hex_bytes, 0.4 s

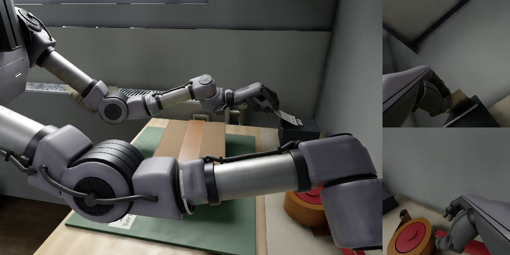R 297 360 373, -2 74 67, 100 0 3, 44, tips 15 17 124, 23 76 125, 5 76 125, -13 77 122, -34 77 109. L 275 321 809, 83 52 -19, -51 86 11, 0, tips 15 -39 123, 21 -51 125, 5 -51 124, -12 -42 56, -28 -40 51. Base. Camera 1182, 0 44 90, 100 0 0

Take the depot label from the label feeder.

9F47358788B968A52688D8008008008008008008008008008008008008008008008046CD5076B77F17F9FFF800800800800800800800800800800800800800800800800800800
